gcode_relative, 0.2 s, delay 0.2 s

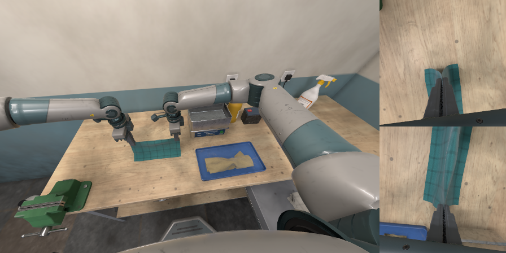R 566 4 1006, 5 0 -100, 100 0 5, 2. L 567 243 1006, 5 0 -100, 100 0 5, 2. Base. Head -8 48. Camera 135 -9 1583, 66 -9 -75, -14 -99 0

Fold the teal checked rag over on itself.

T1 G91 G1 X12.8 Y-0.3 Z8.7 A-0.1 B-2.4 C0.0 S2.3
T2 G91 G1 X12.4 Y0.4 Z8.5 A-0.1 B-2.7 C0.0 S2.1
